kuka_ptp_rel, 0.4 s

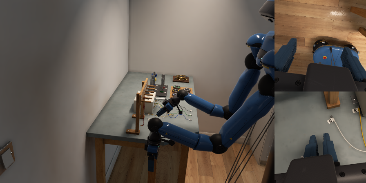R joints 4 9 101 4 -68 -6, 631 -243 76, 68 2 -74, 3 -100 0, 15. L joints 8 25 85 0 -110 -8, 571 285 57, 0 0 -100, 0 -100 0, 94. Torso joints 657. Base. Camera 409 1351 888, 22 -90 -37, -97 -25 3

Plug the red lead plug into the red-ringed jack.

R: PTP_REL {A1 -12.81, A2 3.37, A3 -3.32, A4 -9.70, A5 -3.43, A6 14.04}
L: PTP_REL {A1 0.00, A2 -0.02, A3 0.06, A4 0.00, A5 -0.02, A6 0.00}
